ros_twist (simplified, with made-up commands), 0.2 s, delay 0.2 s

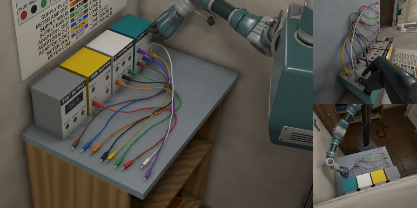R 482 -622 124, 62 -32 -72, 22 95 -23, 0, tips 22 36 124, 16 57 126, 6 45 63, -11 43 56, -22 41 51. Base. Camera 217 921 1104, 12 -76 -63, -98 -20 6

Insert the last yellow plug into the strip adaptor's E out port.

twist: {linear: {x: -0.002, y: 0.258, z: -0.014}, angular: {x: 0.38, y: 0.87, z: -0.52}}
gripper: {position: 0.008}
thumb: {thumb_x: -0.011, thumb_y: -0.005, thumb_z: 0.003}
index: {index_x: 0.000, index_y: 0.005, index_z: -0.002}
middle: {middle_x: 0.000, middle_y: -0.002, middle_z: 0.014}
ring: {ring_x: 0.000, ring_y: -0.008, ring_z: 0.021}
little: {little_x: 0.001, little_y: -0.008, little_z: 0.013}
cmd_vel: {linear: {x: -0.002, y: 0.001}, angular: {z: 0.00}}
